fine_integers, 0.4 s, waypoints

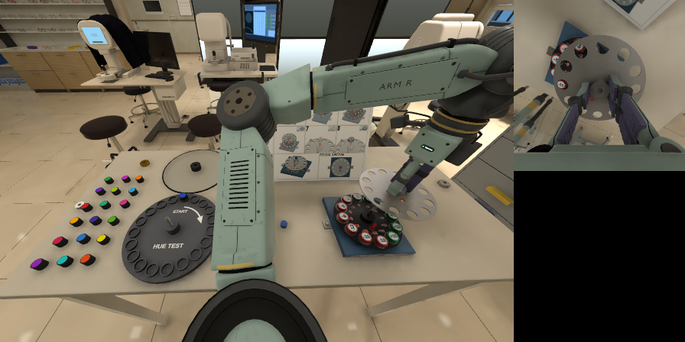R 492 -338 139, 1 0 -100, 50 -87 1, 29. Base. Camera 239 -2 433, 72 -2 -69, -3 -100 0
49227,-33834,13920,30267,8140,147,2919,0,0,0

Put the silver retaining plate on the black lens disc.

47173,-29787,13346,30049,9080,35,1969,2,16,1
